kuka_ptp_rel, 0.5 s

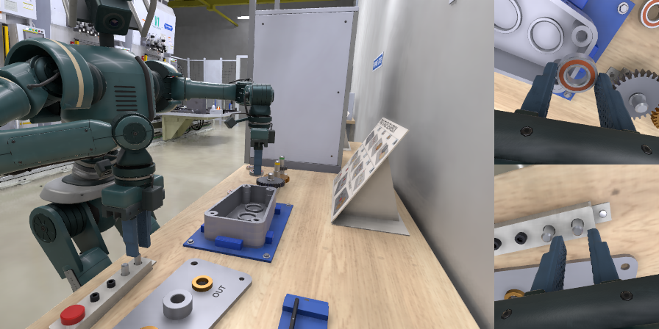R joints 21 68 -28 127 -110 98 -135, 337 -318 61, 0 0 -100, 1 100 0, 24. L joints 88 28 -90 98 -92 90 -94, 454 84 122, 0 0 -100, -27 96 0, 41. Torso joints 418. Base. Camera 655 -733 338, -27 93 -24, 96 28 3

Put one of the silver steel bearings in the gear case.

R: PTP_REL {A1 -0.04, A2 0.02, A3 0.01, A4 -0.03, A5 0.00, A6 -0.05, A7 -0.04}
L: PTP_REL {A1 -5.53, A2 -8.46, A3 -3.42, A4 -8.42, A5 -5.25, A6 -5.38, A7 0.37}
L: GRIP(30.8)
